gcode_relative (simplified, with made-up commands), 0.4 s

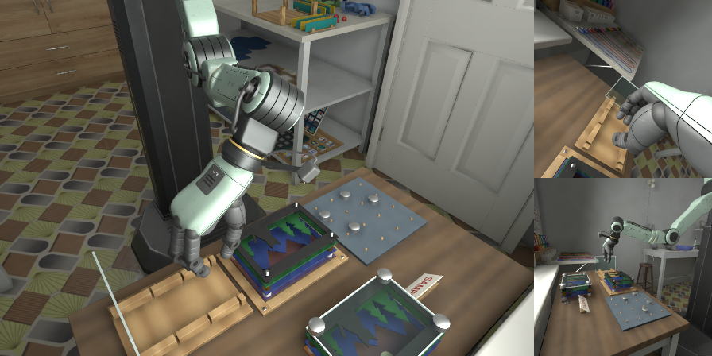R 702 -246 854, -2 -2 -100, 4 -100 2, 27, tips 19 33 149, 30 79 150, 9 79 150, -13 49 80. Base. Camera 1057 -388 1304, -65 45 -61, 57 83 1

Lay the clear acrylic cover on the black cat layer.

G91 G1 X-12.5 Y-81.2 Z30.1 A0.9 B-0.8 C-0.3 S26.8
